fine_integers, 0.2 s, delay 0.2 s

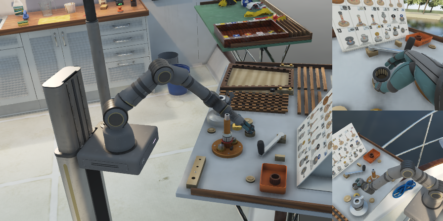R 589 258 42, 54 39 -75, 59 -81 0, 48, tips 13 10 104, 18 70 105, 3 72 105. Base. Camera 727 -1302 1003, -28 83 -48, 96 28 -8
58908,25841,4237,-26085,-8510,-9966,4811,1276,1017,10426,1794,7016,10535,320,7160,10510,0,0,0

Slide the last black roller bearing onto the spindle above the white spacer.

59355,26201,3598,-26056,-8516,-10007,4409,1270,1251,10480,1794,6586,10535,323,6729,10512,-6,6,2
